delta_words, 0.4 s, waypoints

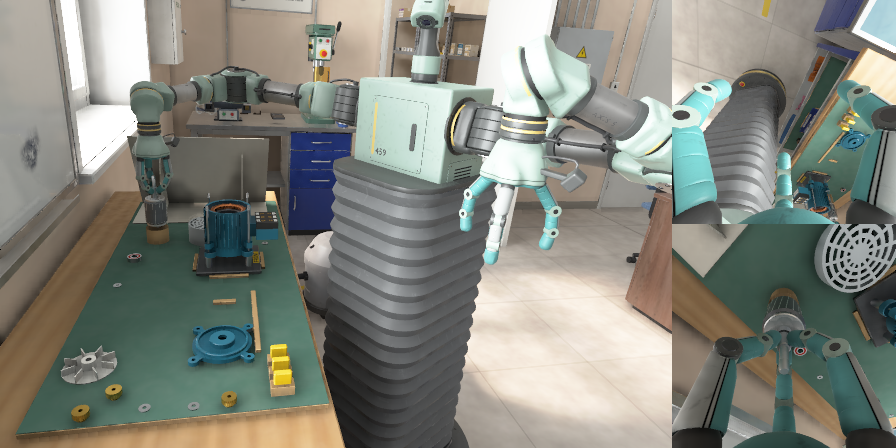R -477 407 1252, 0 100 0, 56 0 -83, 8, tips 0 -12 146, 10 6 146, -10 6 146. L 262 259 650, 0 100 0, -47 0 -88, 120, tips 0 68 146, 59 -33 147, -58 -34 147. Base. Camera 576, 2 36 93, 100 -6 0

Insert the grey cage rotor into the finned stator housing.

R right 10 up 94 near 15 tipaway 0 open 28t500531478i465479466m535479466 L away 1 open 1t500501500i500500500m500501500 B500500500
